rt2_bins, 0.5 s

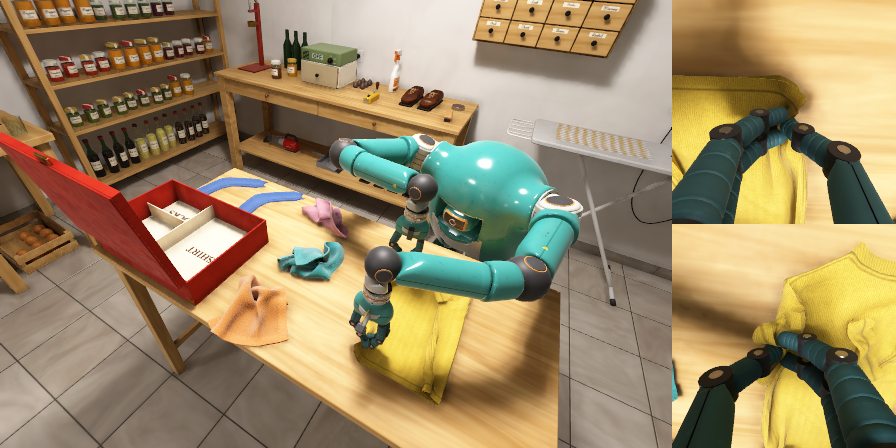R 413 3 71, -1 -1 -100, -51 86 0, 0, tips 0 -10 145, 12 3 146, -12 2 147. L 666 113 37, 7 4 -100, 35 -94 -1, 0, tips 0 5 146, 12 -4 147, -12 -5 145. Base. Camera 1008 364 714, -51 -58 -63, -77 63 5

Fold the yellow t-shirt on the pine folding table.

0 122 144 129 129 128 103 255 128 128 128 128 128 128 128 128 128 126 132 130 128 128 128 255 128 128 128 128 128 128 128 128 128 128 128 128
